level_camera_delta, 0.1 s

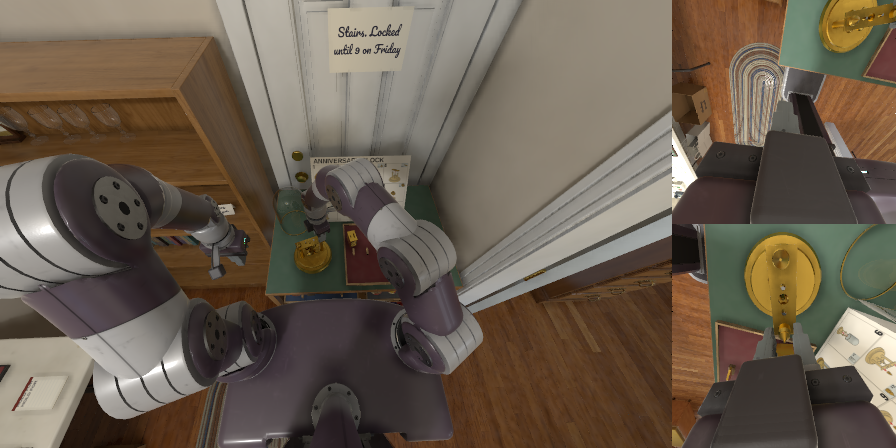R -71 749 425, 0 100 0, -50 0 87, 27. L -271 577 251, 0 100 1, 100 0 3, 0. Base. Camera 902, -1 84 54, 100 1 0

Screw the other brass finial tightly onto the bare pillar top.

R501499500500448500500 L500500500500500500501 B500500500
